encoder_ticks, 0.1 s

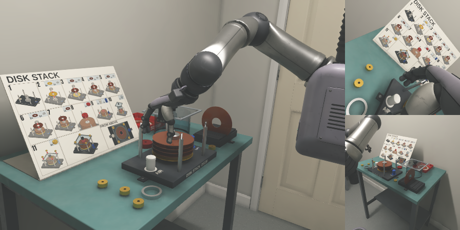R joints 123 -11 75 95 81 80 -65, 408 209 159, 7 5 -100, 99 -13 6, 64, tips 13 1 104, 20 78 105, 5 78 105, -8 34 55. Torso joints 767. Base. Camera 33 727 388, 52 -81 -27, -83 -55 5
3444,1924,2903,3131,2974,2954,1314,64,13,1,104,20,78,105,5,78,105,-8,34,55,767,0,0,2048

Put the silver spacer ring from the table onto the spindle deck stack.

3382,1921,2864,3119,2926,2855,1187,64,13,1,104,20,78,105,5,77,105,-8,34,54,767,0,0,2048
